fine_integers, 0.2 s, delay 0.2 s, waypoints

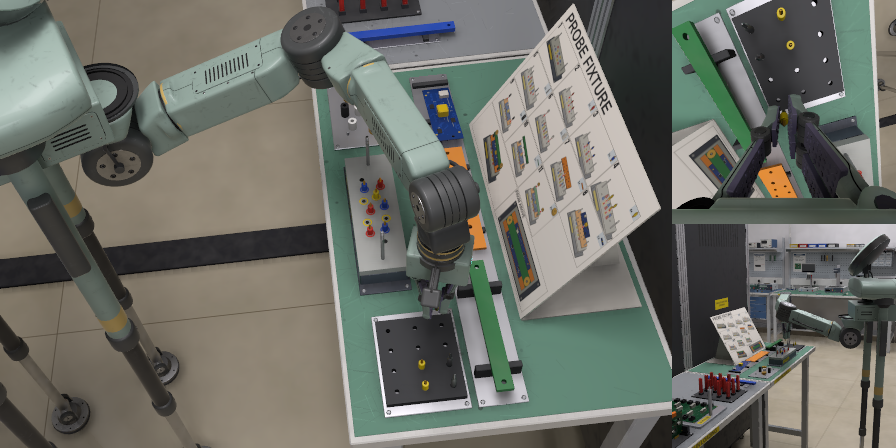R 552 -457 893, 0 -1 -100, -75 66 -1, 8. Camera 201 -952 1918, 23 55 -81, 89 -45 -6
55219,-45653,89341,12969,-28608,116,842

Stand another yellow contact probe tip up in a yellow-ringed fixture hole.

56186,-37166,93341,12892,-28581,44,0
